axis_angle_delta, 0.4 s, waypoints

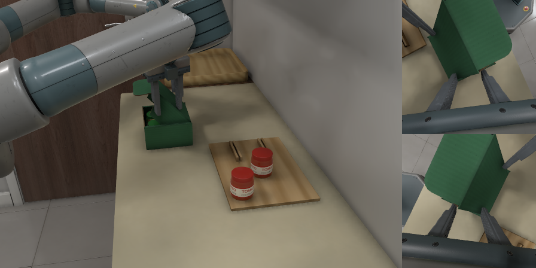R 571 96 958, 7 20 -98, 100 -2 7, 58. L 619 238 960, -7 -20 -98, -80 59 -6, 58. Base. Camera 144 -930 1455, 41 78 -47, 88 -47 -2

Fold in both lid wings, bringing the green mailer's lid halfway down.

right position: -0.6 -0.7 -0.8; rotation: -0.52 0.58 -0.63 0.5; gripper: 5.8
left position: 1.4 -1.8 4.4; rotation: 0.21 0.50 0.84 9.6
base: 0.0 0.0 0.0
